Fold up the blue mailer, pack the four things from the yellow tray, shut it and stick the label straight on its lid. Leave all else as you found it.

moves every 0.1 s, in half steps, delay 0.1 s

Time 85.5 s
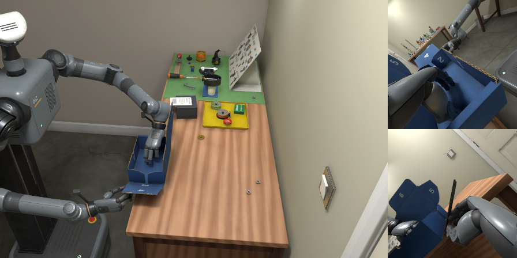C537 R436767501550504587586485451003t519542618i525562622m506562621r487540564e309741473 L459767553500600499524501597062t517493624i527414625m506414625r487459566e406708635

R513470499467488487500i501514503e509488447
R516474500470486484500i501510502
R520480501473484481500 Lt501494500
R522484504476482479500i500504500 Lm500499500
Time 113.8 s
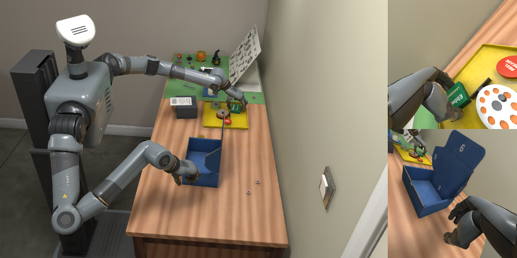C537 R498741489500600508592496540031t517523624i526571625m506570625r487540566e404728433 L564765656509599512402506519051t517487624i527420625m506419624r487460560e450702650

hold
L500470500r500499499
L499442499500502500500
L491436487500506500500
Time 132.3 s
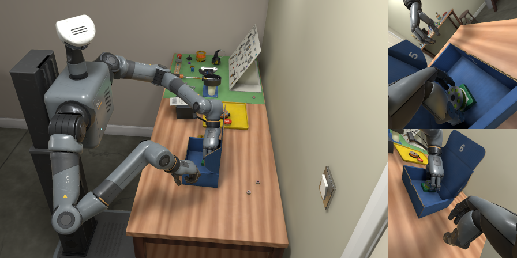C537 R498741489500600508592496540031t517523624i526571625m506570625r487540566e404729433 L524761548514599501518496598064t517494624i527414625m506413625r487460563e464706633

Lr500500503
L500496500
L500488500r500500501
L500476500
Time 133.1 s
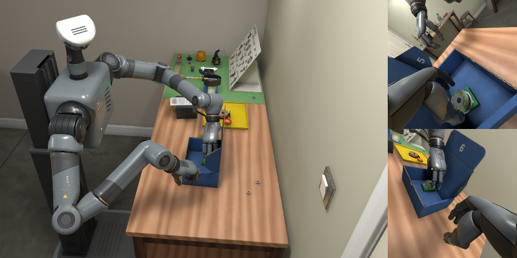C537 R498741489500600508592496540031t517523624i526571625m506570625r487540566e404729433 L523752548514599501518496598064t517494624i527413625m506413625r487460567e464703634

L470458521500484500500
L480472531500476500500
L493486538499468501500
L503496543499462501500
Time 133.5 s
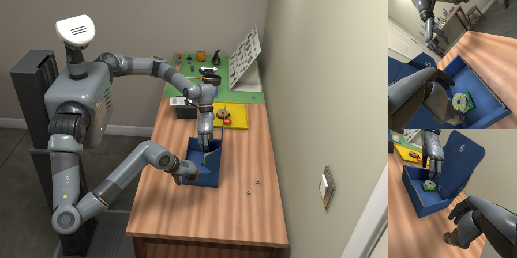C537 R498741489500600508592496540031t517523624i526571625m506570625r487540566e404729433 L518744553514599503504496600064t517494624i527413625m506413625r487460567e460700642

L504498544500462500500
L504498544500462500500
L504498544500462500500
L504498544500462500500
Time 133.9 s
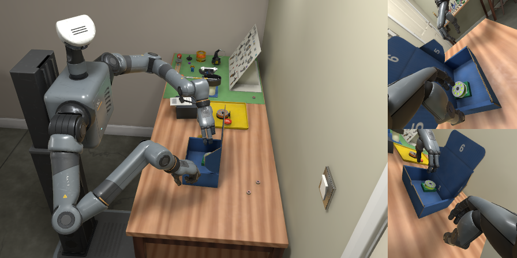C537 R498741489500600508592496540031t517523624i526571625m506570625r487540566e404729433 L519743563513599507475497597064t517494624i527413625m506413625r487460567e452698650

L504496544500462500500
L504496544499462499500
L503498543500462500500
L504498544500462500500
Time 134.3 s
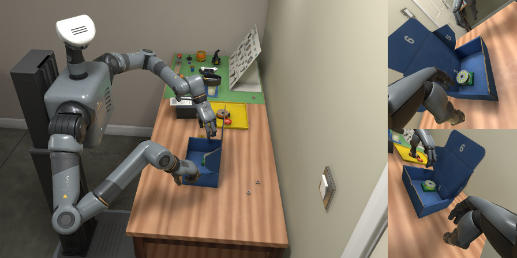C537 R498741489500600508592496540031t517523624i526571625m506570625r487540566e404729433 L519742573511599510448497586064t517494624i527413625m506413625r487460567e445696655

L504498544500462500500
L503498543500464500500
L504498544500464500500
L504498544500462500500
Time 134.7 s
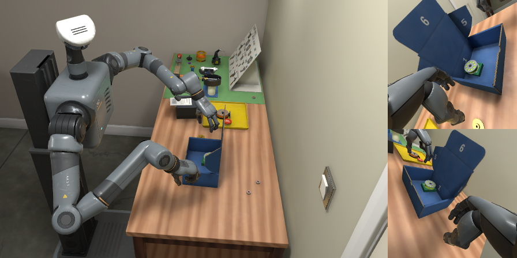C537 R498741489500600508592496540031t517523624i526571625m506570625r487540566e404729433 L520742582508599512426498567064t517494624i527413625m506413625r487460567e439695659

L504498544500462500500
L507500542500462500500
L510502542500462500500
L512504540500462500500e494498502
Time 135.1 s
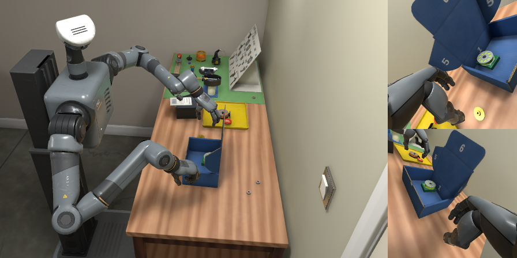C537 R498741489500600508592496540031t517523624i526571625m506570625r487540566e404729433 L522742593504599513408498540064t517494624i527413625m506413625r487460567e435695661

L513506539500462500500
L515506541500462500500
L516508539501464501500
L519510537501464501500
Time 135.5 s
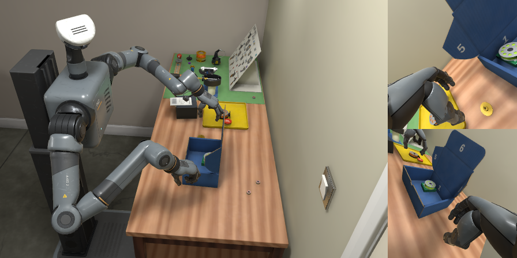C537 R498741489500600508592496540031t517523624i526571625m506570625r487540566e404729433 L525743601500599514401498515064t517494624i527413625m506413625r487460567e434695661

L521510535501464499500
L519510537501462499500
L519510537500462500500
L519510537500462500500
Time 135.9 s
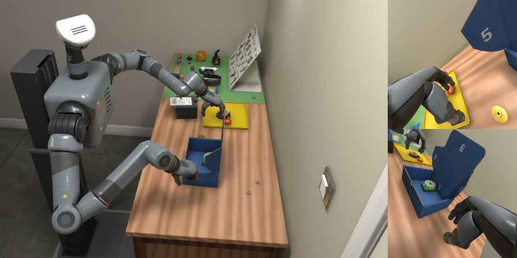C537 R498741489500600508592496540031t517523624i526571625m506570625r487540566e404729433 L529745610496599513401498483064t517494624i527413625m506413625r487460567e437700658

L520510538501464499500
L519510537503464500500
L519510537501462501500
L521510535500462500500
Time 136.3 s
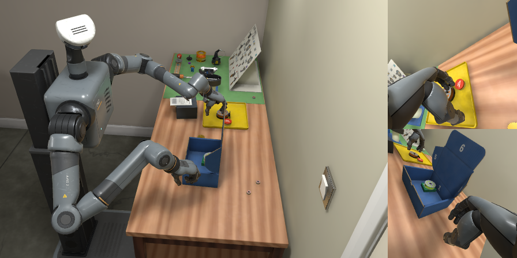C537 R498741489500600508592496540031t517523624i526571625m506570625r487540566e404729433 L533747618493599513409499459064t517494624i527413625m506413625r487460567e440703656

L522510537501464499500
L520510538501464499500
L518510538500462500500e522504483
L519510537500462500500
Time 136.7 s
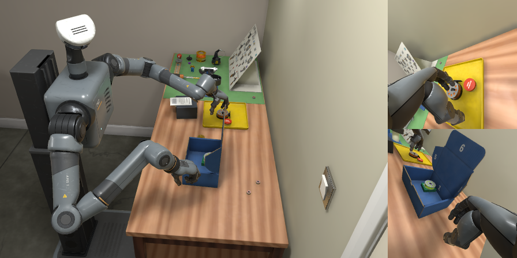C537 R498741489500600508592496540031t517523624i526571625m506570625r487540566e404729433 L538749626490599510424499435064t517494624i527413625m506413625r487460567e445706652

L520510538501464499500
L519510537501464499500
L519508537500462500500
L519510537501462501500
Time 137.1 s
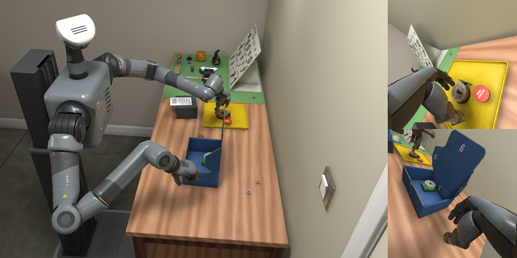C537 R498741489500600508592496540031t517523624i526571625m506570625r487540566e404729433 L542752635488599506449499414064t517494624i527413625m506413625r487460567e452707645

L520510538503464500500
L515508529501472499500
hold
hold
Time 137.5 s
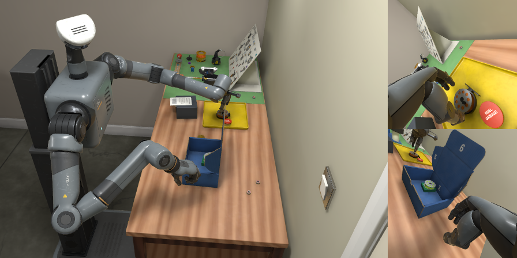C537 R498741489500600508592496540031t517523624i526571625m506570625r487540566e404729433 L546753641487599504468500405064t517494624i527413625m506413625r487460567e456708641

hold
L503514500500500500500t500506500i501494500m500494500
L506530500
L506534500m500495500
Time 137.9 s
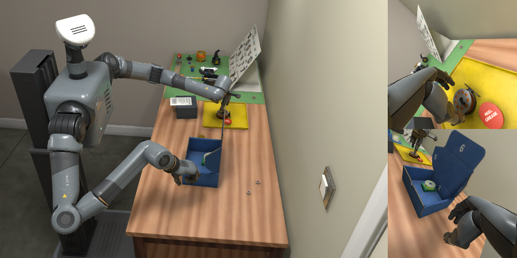C537 R498741489500600508592496540031t517523624i526571625m506570625r487540566e404729433 L546755641487599504468500405070t517497624i527410625m506410625r487460567e457708640

L503530503
L501524501
L499522499
L499522499
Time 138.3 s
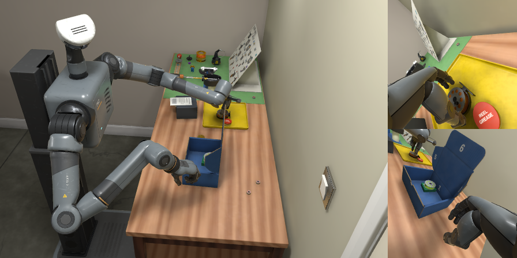C537 R498741489500600508592496540031t517523624i526571625m506570625r487540566e404729433 L547762642487599504468500405076t517500624i528408625m506407625r487460567e457710638

L500520500
L500512500
hold
hold
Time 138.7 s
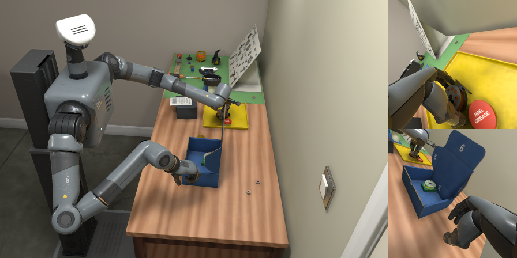C537 R498741489500600508592496540031t517523624i526571625m506570625r487540566e404729433 L546765641487599504468500405076t517500624i528408625m506407625r487460567e457712637

L500498500
Lt500498500i500503500m500503500
Lt500493500i499508500m500508500
Lt500489500i499512500m500512500
Lt500489500i499512500m500512500
Lt500490500i500505500m500505500
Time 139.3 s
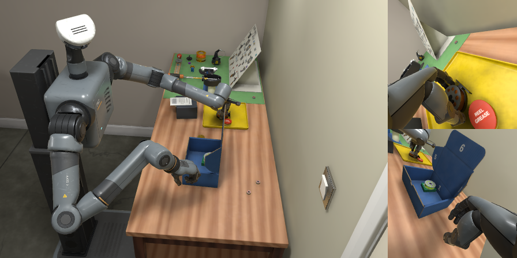C537 R498741489500600508592496540031t517523624i526571625m506570625r487540566e404729433 L546765641487599504468500405063t517494624i527415625m506415625r487460567e457712637

Lt500498500i500501500m500501499
Lt501494500i500501500m500501499r500500498
Lm500502499r500500497
Lt501493500i500503500m500503500
Li500504500m500504500r500500498
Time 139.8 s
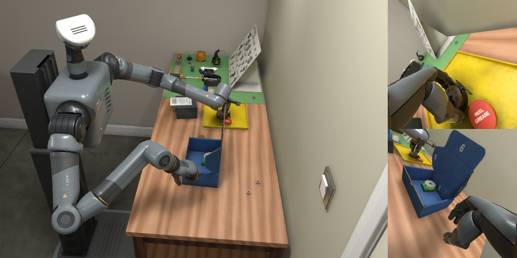C537 R498741489500600508592496540031t517523624i526571625m506570625r487540566e404729433 L546765641487599504468500405059t517492624i527417625m506417625r487460565e457711637

Lr500499498
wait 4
L500502500
hold
hold
L500472500e502486511
L499444499
